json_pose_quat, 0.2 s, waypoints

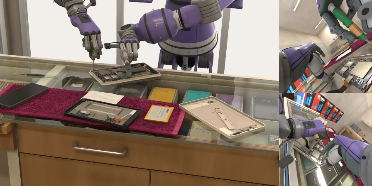R 591 -244 65, 6 9 -99, 72 69 11, 14, tips 15 33 125, 24 61 125, 6 61 126, -10 40 66. L 645 -115 45, 72 25 -64, -65 -8 -76, 46, tips 13 -6 121, 15 -90 124, 7 -44 74, -10 -40 66. Camera 1964 187 538, -90 -18 -39, -20 98 2
{"right": {"position": [0.591, -0.244, 0.065], "rotation": [0.010, 0.390, 0.919, 0.056], "gripper": 0.014, "thumb": [0.015, 0.033, 0.125], "index": [0.024, 0.061, 0.125], "middle": [0.006, 0.061, 0.126], "ring": [-0.010, 0.040, 0.066]}, "left": {"position": [0.645, -0.115, 0.045], "rotation": [0.360, -0.702, 0.573, -0.221], "gripper": 0.046, "thumb": [0.013, -0.006, 0.121], "index": [0.015, -0.090, 0.124], "middle": [0.007, -0.044, 0.074], "ring": [-0.010, -0.040, 0.066]}}

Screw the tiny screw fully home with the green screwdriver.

{"right": {"position": [0.592, -0.243, 0.063], "rotation": [-0.009, 0.090, 0.994, 0.056], "index": [0.024, 0.062, 0.125]}, "left": {"position": [0.645, -0.114, 0.044], "gripper": 0.048, "thumb": [0.011, -0.004, 0.121], "middle": [0.007, -0.043, 0.074]}}
